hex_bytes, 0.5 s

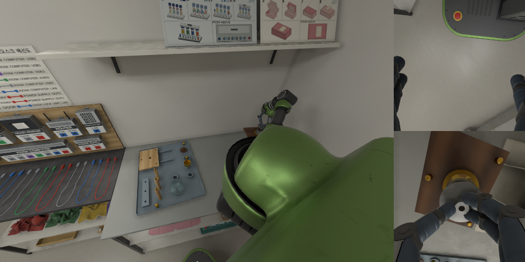R 455 555 717, 2 100 2, 49 1 -87, 7, tips 0 -12 145, 12 11 147, -12 12 146. L -184 874 -217, -9 99 8, 72 13 -68, 126, tips 0 75 145, 12 -74 147, -12 -74 147. Base. Head -47 41. Camera 1616, 0 65 76, 100 0 0

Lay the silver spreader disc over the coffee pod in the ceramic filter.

7F97FF888800800800FFF800800800800800800800800800800800800800800800000800800800800800800800800800800800800800800
